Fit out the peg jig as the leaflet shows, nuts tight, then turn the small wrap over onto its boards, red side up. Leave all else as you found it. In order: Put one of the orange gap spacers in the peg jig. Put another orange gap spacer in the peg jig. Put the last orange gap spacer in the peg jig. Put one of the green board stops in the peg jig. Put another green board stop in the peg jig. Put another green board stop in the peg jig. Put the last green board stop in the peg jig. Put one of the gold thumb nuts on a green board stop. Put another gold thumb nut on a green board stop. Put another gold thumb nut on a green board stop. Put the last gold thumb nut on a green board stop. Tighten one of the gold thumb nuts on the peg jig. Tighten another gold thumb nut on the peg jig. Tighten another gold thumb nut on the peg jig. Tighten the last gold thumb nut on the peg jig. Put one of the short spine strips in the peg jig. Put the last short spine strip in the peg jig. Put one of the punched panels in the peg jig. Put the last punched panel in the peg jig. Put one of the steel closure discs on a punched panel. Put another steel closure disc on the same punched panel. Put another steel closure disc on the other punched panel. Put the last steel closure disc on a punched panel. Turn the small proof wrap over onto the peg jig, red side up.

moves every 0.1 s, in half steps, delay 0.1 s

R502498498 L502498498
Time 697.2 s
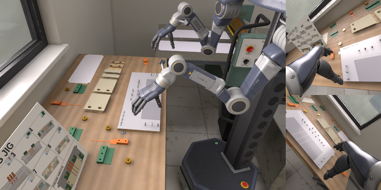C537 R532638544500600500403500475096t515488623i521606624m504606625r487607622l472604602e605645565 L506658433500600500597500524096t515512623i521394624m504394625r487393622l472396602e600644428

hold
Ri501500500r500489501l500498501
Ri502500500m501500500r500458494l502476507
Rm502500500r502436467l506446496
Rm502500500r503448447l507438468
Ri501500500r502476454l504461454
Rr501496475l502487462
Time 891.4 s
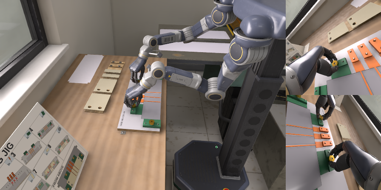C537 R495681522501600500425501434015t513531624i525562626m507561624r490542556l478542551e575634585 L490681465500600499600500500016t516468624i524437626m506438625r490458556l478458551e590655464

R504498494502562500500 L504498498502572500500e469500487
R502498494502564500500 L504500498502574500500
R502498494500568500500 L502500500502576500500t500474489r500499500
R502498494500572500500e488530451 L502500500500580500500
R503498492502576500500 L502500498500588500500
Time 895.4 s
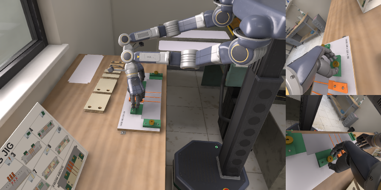C537 R494678521500600500565500424028t514526624i524568625m507568625r490540566l479539559e546618568 L490680465500600499464501593027t514474624i524432625m506432625r490460566l479461560e559626484

R504512500502464500500
R504510500502480500500 L502498500500498500500
R502504500500492500500
L502498498
hold
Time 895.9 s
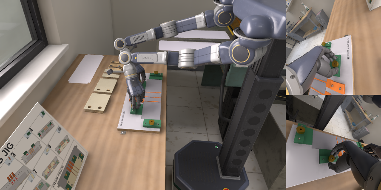C537 R494681521500600500581500442028t514526624i524568625m507568625r490540566l479539559e540615557 L490681465500600500458500591027t514474624i524432625m506432625r490460566l479461560e556624482

hold
Rt501504500i500496500m500496500 Lt501496500i500504500m500505500
hold
Rt500504500i500496500m500496500 Lt501496500m500505499
Rt500504500i500501500m500496500 Lt500501500i500504500m500506499
Rt500499500i499500500m499500500 Lm500501500
Rt501509498i499494499m499496499r500500499l500500499 L502500498i500504500
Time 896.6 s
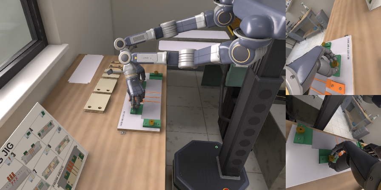C537 R494681521500600500581500442022t515529624i524566625m506565625r490540566l479539559e540615557 L490681465500600500458500591021t515473624i524437625m506437626r490460566l479461560e556624482

Rt502517494i499490497m499492496r500500497l500500497 Lt500498500i499500500m500501499
Rt501512497i499493499m500495498l501500497 Lt501488497i499504498m500506497r500500498l500499498
Rt501513496i499493498m500495498r500500497 Lt502478494i498509497m500511496r500500497l501500497
R504498498t501515495i498491498m500494498r500500497l501501497 Lt502480494
R504498498502508500500t501517494i498490497m500493497 L504498498500510500500r500500497l501499497
R504500498502526500500t501519494i498489497m500491497r500500497e512502525 L504498498500526500500r500500497l501500497
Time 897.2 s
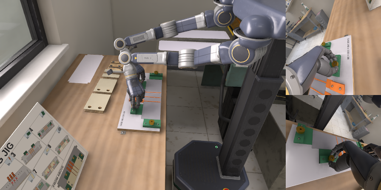C537 R494681521500600500581500442018t515531624i524565625m506563624r490540562l479539556e540615557 L490681465500600500458500591017t516470624i524438625m507437625r490460564l479461557e556624482

R504500498500546502500i498488497r500500497l500500498 L504500498500546500500m499510496
R504498498500564502500t502520493i498488496l500500498 L504500500500564500500t500482494r500500497l500500498e559538509
R504500498500576500500t503522492m500491496r500501497 L504500500500576500500t500480493i498509497m499511495l500500498
R502500498498582500500t504525491i498487496m500490496l500501499 L504500498500586500500t500478492i498511496m499512494r500500497l500500498
R502500498500582500500t504526490i498487496m500489496l500501499e566534558 L504500498500590500500t500476491i498512496m499513494r499499497l500499498
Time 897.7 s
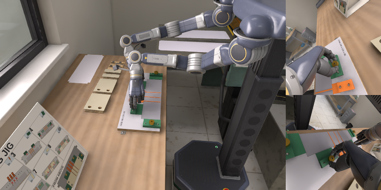C537 R495681522500600501545501410017t514531624i524563625m506562625r491540558l479540552e549621571 L490681465500600500506500600017t516470624i524438625m506438625r491460560l479460554e570634484

R504500498500582500500t505527489m500489495r499501499 L504500498500590500500t500475490i498513495m499514494
R504500496500578500500l500501499 L504500498500588500500
R502500496500574500500r499501499 L504500496500584500500r500499499l500499499e543540459
R502500496500570500500 L504500496502580500500
R502498496500566500500 L504500496502578500500
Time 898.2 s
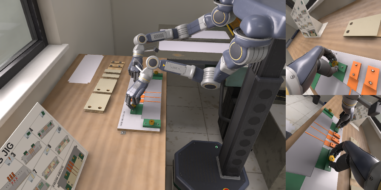C537 R495681522501600500470501405016t513531624i524563625m507562625r490541556l478541551e567630583 L490681465500600499579500562016t516469624i524438625m505438625r490459557l479459552e587648475

R502498494500562500500i497487495m499489495r500502499e531514511 L504500496500576500500t499476491r500498499
R502498494502560500500 L502500496500574500500
R502498494502558500500 L502500496502574500500
R502498494500558500500 L502500494502572500500
R500498494500562500500 L502500494502572500500
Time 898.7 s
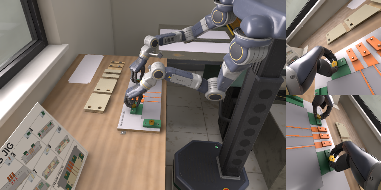C537 R495681522501600500421501438016t513531624i524563625m506562625r490543556l478542551e576635585 L490681465500600499600500494016t515469624i523438625m505438625r490457556l478459551e589656462

R500498494502566500500t508527490 L502500494502574498500e456494494
R500498494502568500500 L502500494500576498500
R500498494502572500500 L500500494500580500500
R500498494502578500500e474524446 L500500494502588500500
R500498494502582500500 L500500494502594498500
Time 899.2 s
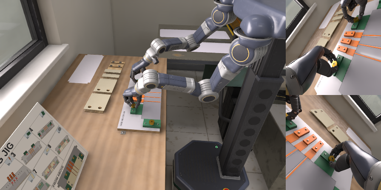C537 R495681522501600499400501498016t513531624i524563625m506562625r490543555l478542551e578645575 L490681465499600499570500429016t515469624i523438625m505438625r490457556l478459551e577654459

R500500494502586500500 L500500496502586498500e418466491
R498500494502590498500e439496437 L500498496502566498500
R498498494502582498500 L500498496500540498500
R500498494502564500500 L500498496500516500500t499478492i499510497m501513494l500499500
R500498496502540500500 L500498496t498482494i499508498m501511495
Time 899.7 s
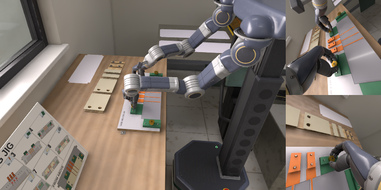C537 R495681521500600499429501571016t513531624i524563625m506562625r490543555l478542551e566647559 L490681465500600500509500400016t515469624i523439625m505438625r490457556l478459551e560648457

Lt498479492i499510497m500513494
Lt498482494i498508497m499512495
Lt500479493i498510497m499514494
Lt501477491i498511496m499515493
Rt504514496i499493498m500494498 L500500496500498500500t500488496i499505498m500508497
R498498496502496500500t499500500i500499500m500499500 L500500496500494500500t500499500i501500500m500500501
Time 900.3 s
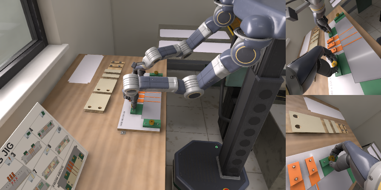C537 R495681521500600499443501582016t513532624i524563625m506562625r490543555l478542551e564646555 L490681465499600500508500400017t513470624i524439625m506437625r490457556l478458551e559648457

R498496496502488500500t500499500i500502500m500502500 L500496496500488500500t500501500i500498500m500498500
R500494496500480498500t500498500i500503500m500503500 L500492496500482498500t500503500i500497500m500497500
R500490496500470498500t501497500i500504500m500504500e508496523 L500490498500470498500t500503500i499497500m500497499
R502486498502456500500e517496534 L502488498500456500500t500503500i500498500
R504488500502438500500i499500500m500501499e532502547 L504488500500436500500i500499500
